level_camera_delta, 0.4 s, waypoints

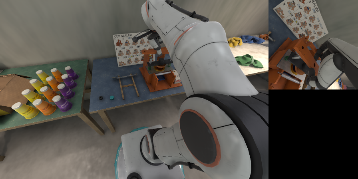R 162 308 584, 47 88 5, -13 1 99, 17, tips 24 39 154, 25 91 156, 9 64 89, -14 61 79, -31 59 72. Base. Head -15 50. Camera 587, 0 77 64, 100 0 0

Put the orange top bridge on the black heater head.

R550502534502489499485t501510497i501490496m500500501r500500500l501500500 B500500500 E500500
